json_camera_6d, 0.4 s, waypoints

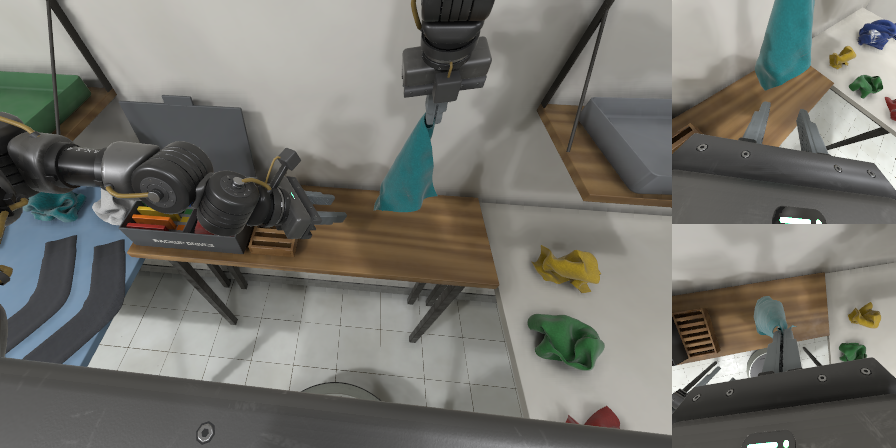R 169 -188 503, 17 35 92, 98 -6 -16, 2. L -5 -30 568, 73 0 68, 47 72 -50, 38. Base. Head 6 55. Camera 680, 0 -58 -81
{"right": {"position": [0.169, -0.188, 0.503], "rotation": [-0.003, -0.936, 0.352, 0.985, -0.064, -0.162], "gripper": 0.002}, "left": {"position": [-0.005, -0.030, 0.568], "rotation": [0.490, -0.690, -0.533, 0.471, 0.724, -0.504], "gripper": 0.038}, "base": [0.000, 0.000, 0.000], "head": [0.100, 0.951]}

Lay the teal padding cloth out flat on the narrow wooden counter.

{"right": {"position": [0.169, -0.193, 0.495], "rotation": [-0.003, -0.935, 0.354, 0.985, -0.064, -0.163], "gripper": 0.000}, "left": {"position": [0.003, -0.029, 0.567], "rotation": [0.464, -0.706, -0.535, 0.489, 0.708, -0.509], "gripper": 0.038}, "base": [0.000, 0.000, 0.000], "head": [0.100, 0.951]}
